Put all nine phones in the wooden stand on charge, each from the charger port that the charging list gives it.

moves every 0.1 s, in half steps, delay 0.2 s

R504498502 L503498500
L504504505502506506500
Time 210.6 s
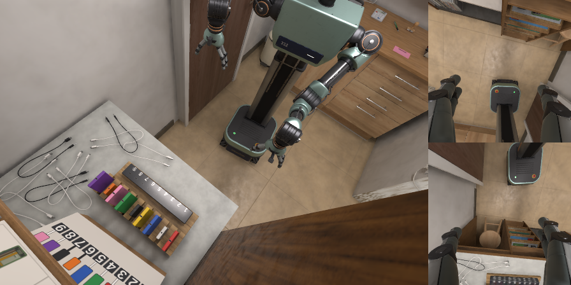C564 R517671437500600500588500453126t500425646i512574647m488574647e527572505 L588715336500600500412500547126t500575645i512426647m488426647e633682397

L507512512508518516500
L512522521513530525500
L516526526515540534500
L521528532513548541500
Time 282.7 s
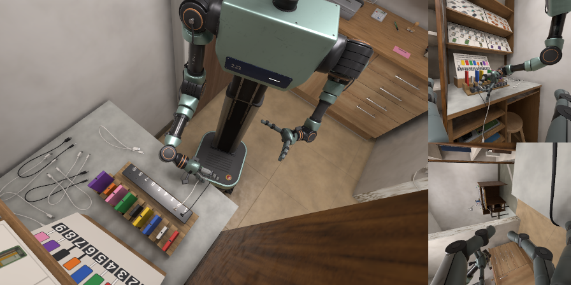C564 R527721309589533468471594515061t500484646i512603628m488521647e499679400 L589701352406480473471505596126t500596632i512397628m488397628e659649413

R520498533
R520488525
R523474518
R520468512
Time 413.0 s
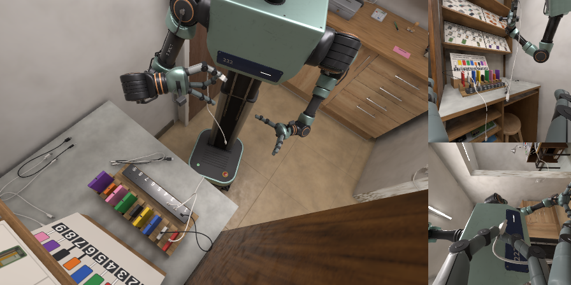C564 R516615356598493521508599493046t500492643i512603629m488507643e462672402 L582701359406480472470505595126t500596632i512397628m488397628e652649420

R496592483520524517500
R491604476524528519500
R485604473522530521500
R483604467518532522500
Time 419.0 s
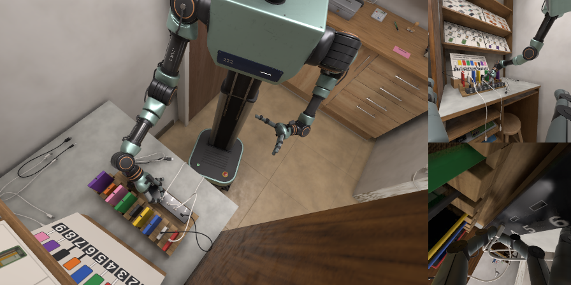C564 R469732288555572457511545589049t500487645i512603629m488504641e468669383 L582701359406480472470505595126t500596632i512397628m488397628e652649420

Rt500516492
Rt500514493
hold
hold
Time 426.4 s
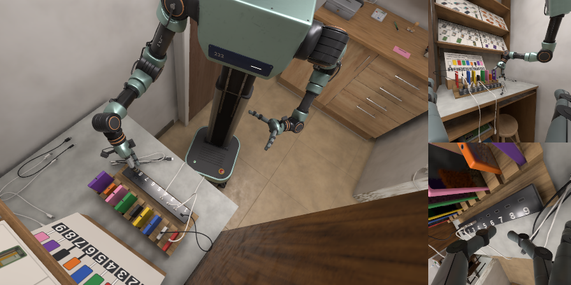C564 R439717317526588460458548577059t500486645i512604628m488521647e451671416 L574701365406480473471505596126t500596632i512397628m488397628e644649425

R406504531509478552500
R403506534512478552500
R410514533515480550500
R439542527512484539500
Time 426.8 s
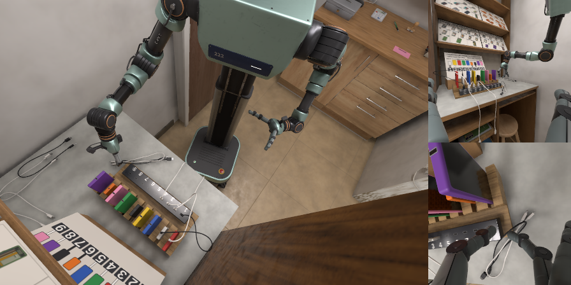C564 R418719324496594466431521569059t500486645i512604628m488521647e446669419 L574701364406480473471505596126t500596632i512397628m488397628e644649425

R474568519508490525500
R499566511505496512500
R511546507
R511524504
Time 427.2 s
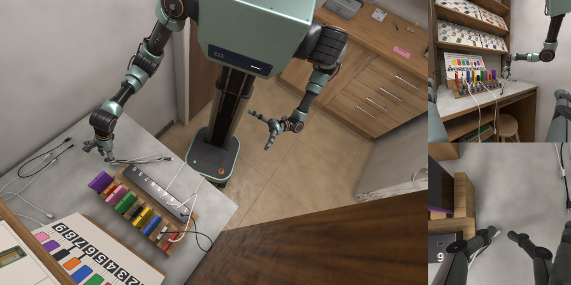C564 R403728330473592473420494560059t500486645i512604628m488521647e448670420 L574701365406480473471505596126t500596632i512397628m488397628e644649425

hold
hold
hold
Rt500502501m500499500
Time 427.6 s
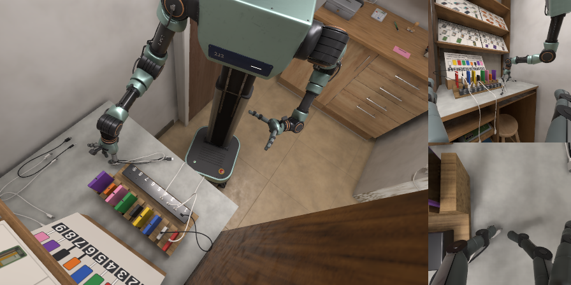C564 R405735331471592474420493560059t500486645i512604628m488521647e452672419 L574701364406480473471505596126t500596632i512397628m488397628e644649425

hold
Rt500501500
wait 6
R499514508
R497530515498498501500
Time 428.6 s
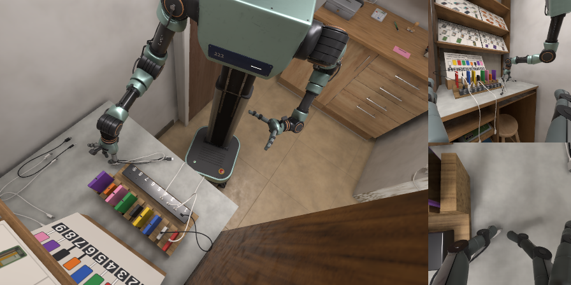C564 R405735331472592474420493560057t500487645i512604628m488520647e452672419 L574701365406480473471505596126t500596632i512397628m488397628e644649425

R497528515
R498520510
R499514508
R502512512
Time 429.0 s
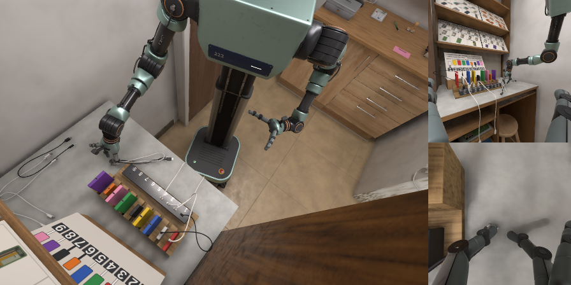C564 R404740333471592473420493560057t500487645i512604628m488520647e452672421 L574701365406480473471505596126t500596632i512397628m488397628e644649425

R501514520t500499501
R499518527
R498520533t500497503
R496514527
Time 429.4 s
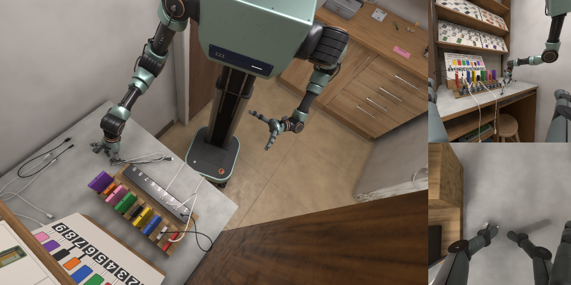C564 R404740335471591471420493559055t500490644i512604628m488520647e452672422 L575701365406480473471505596126t500596632i512397628m488397628e644649425

R497492515t500499500
R502480506
R504474489t500501499
R505478478
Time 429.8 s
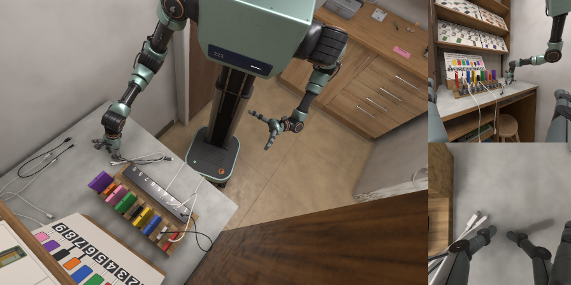C564 R404742340471592473420493560057t500487646i512604628m488519647e451672427 L574701365406480473471505596126t500596632i512397628m488397628e644649425

R506480464
R508486457
R508488457
R507490465
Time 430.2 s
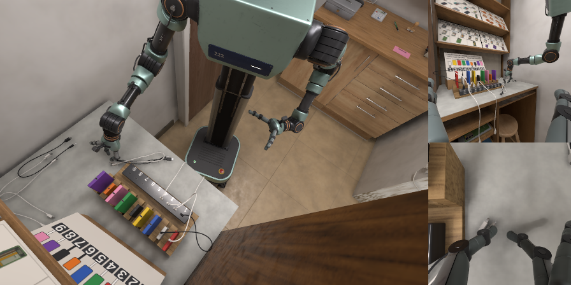C564 R405737334471592473420493560057t500487646i512604628m488520647e452672424 L574701365406480473471505596126t500596632i512397628m488397628e644649425

R503492479
R503496495
hold
hold
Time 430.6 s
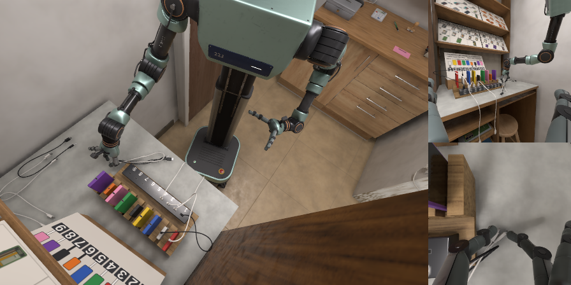C564 R406736327471592473420493560057t500487646i512604628m488520647e454673416 L574701364406480473471505596126t500596632i512397628m488397628e644649425

Rm500502500
hold
hold
hold
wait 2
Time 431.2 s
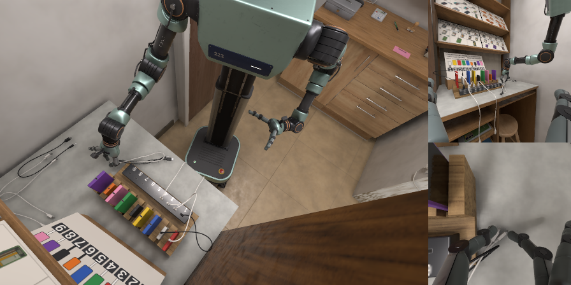C564 R406736328471592473420493560058t500487646i512604628m488521647e454673416 L574701365406480473471505596126t500596632i512397628m488397628e644649425

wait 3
R497508487504496499500
R494520477507492496500
R495524478507492496500
R500522487504494499500
R502520496
R504516502
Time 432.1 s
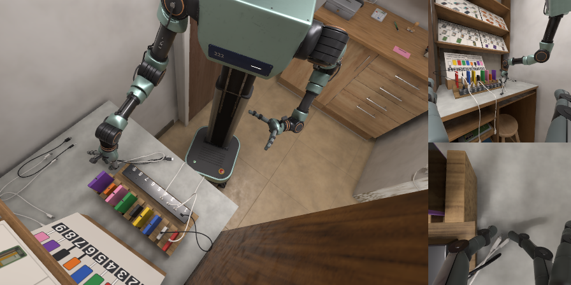C564 R405739324474593475417492556058t500487646i512604628m488521647e454672409 L574701364406480473471505596126t500596632i512397628m488397628e644649425

R509508508
R513502510
R512502514m500499500
R508502516
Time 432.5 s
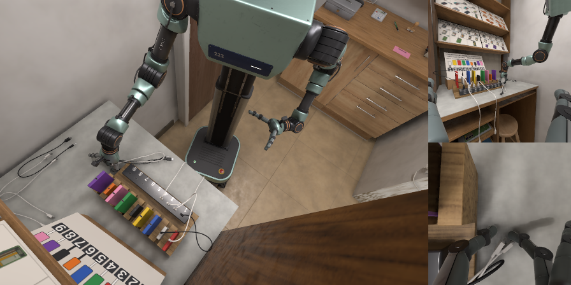C564 R406743323474594476417491555058t500487646i512604628m488522647e455672408 L574701364406480473471505596126t500596632i512397628m488397628e644649425

R510502518
R511502517
R512502514
R512502511
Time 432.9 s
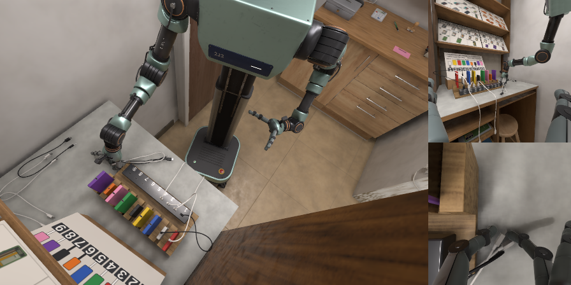C564 R408743326474593476417491554058t500487646i512604628m488521647e456673411 L574701364406480473471505596126t500596632i512397628m488397628e644649425

R511502507
hold
hold
Rm500500499
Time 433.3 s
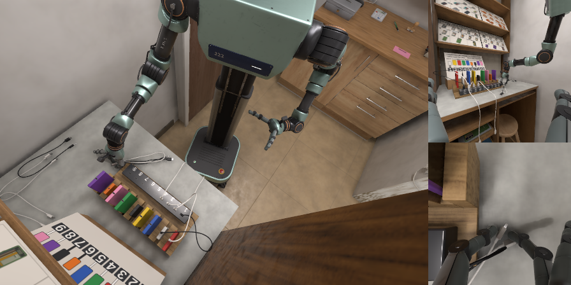C564 R410743328474593475417491554058t500487646i512604628m488521647e457674414 L574701365406480473471505596126t500596632i512397628m488397628e644649425

hold
hold
Rm500490501
Rt500499500m500488499
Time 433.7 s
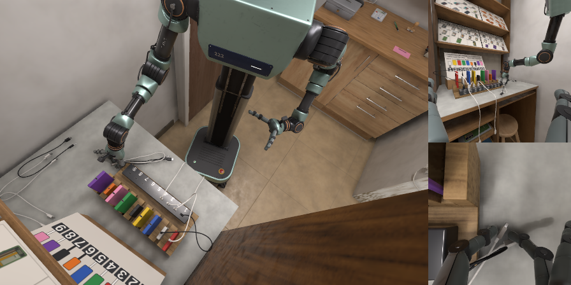C564 R410743328474593476417491554058t500488646i512604628m488521646e457674414 L574701364406480473471505596126t500596632i512397628m488397628e644649425

Rm500487499
Rm500485496
Rm500485495
Rm500484493
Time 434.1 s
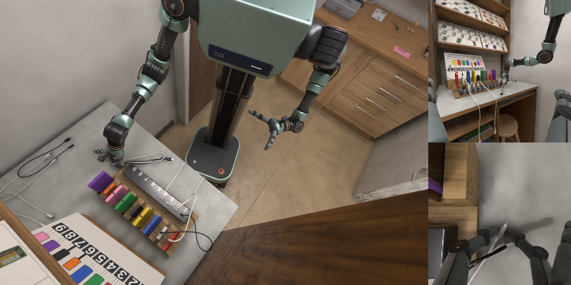C564 R410743328474593476417491555054t500487646i512604628m488513646e457674414 L574701365406480473471505596126t500596632i512397628m488397628e644649425

Rt500501500m500484492
Rm500484491
Rt500505499m500484491
Rt500508496m500484490
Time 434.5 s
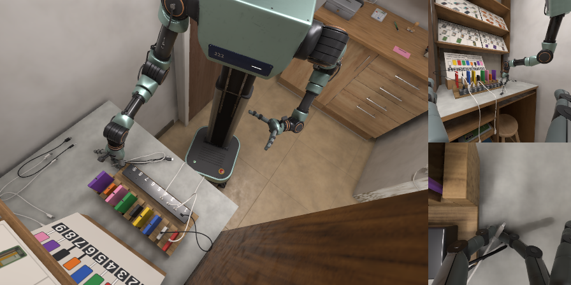C564 R410743328474593476417491555050t500487645i512604628m488504644e457674414 L574701365406480473471505596126t500596632i512397628m488397628e644649425

Rt500512494
Rt500514493
Rt500516492m500485491
hold
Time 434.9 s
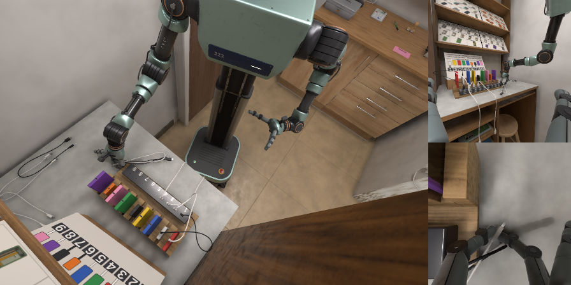C564 R410743328474593476417491555050t500486645i512604628m488503643e457674414 L574701365406480473471505596126t500596632i512397628m488397628e644649425

Rt500501501m500492494
Rt500504500m500487492
Rt500507498m500487492
Rt500511495m500488493
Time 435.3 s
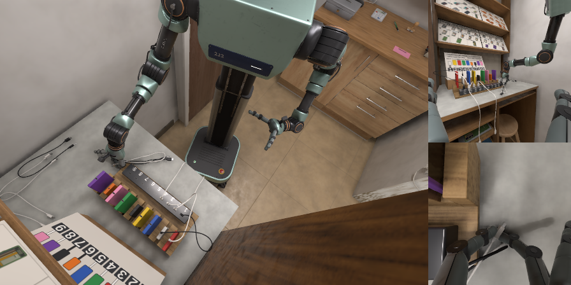C564 R410743328474594476417491555049t500488645i512604628m488504643e457674414 L574701365406480473471505596126t500596632i512397628m488397628e644649425

Rt500513494
Rt500513493
Rt500514493
hold
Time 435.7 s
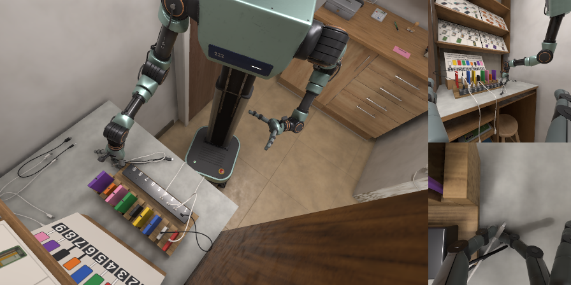C564 R411743328474594476417491555049t500488645i512604628m488504643e457674414 L574701364406480473471505596126t500596632i512397628m488397628e644649425

hold
hold
hold
R496480501502490499500
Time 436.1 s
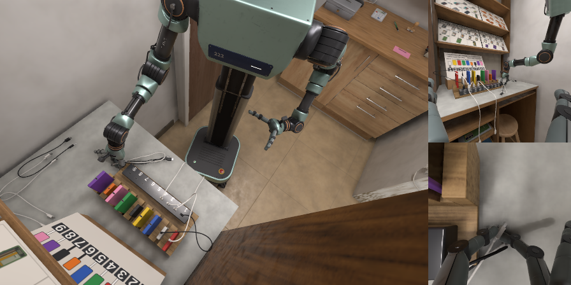C564 R410743328474594476417491555048t500490644i512604628m488505643e457674414 L574701365406480473471505596126t500596632i512397628m488397628e644649425

R490464503504478499500
R478474505506460498500
R471496509506446495500
R461504509503438497500
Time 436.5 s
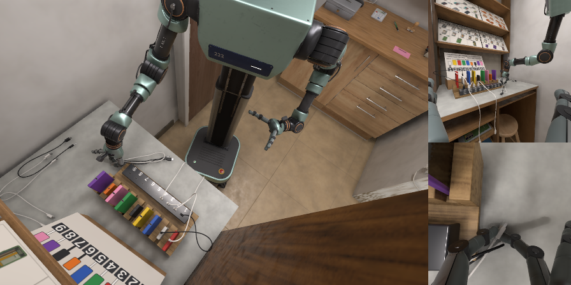C564 R410741328476594475414491550048t500490644i512604628m488506643e455673415 L574701364406480473471505596126t500596632i512397628m488397628e644649425

R458506509500436500500
R461498512496438501500
R460490515493438501500
R460486515486442502500
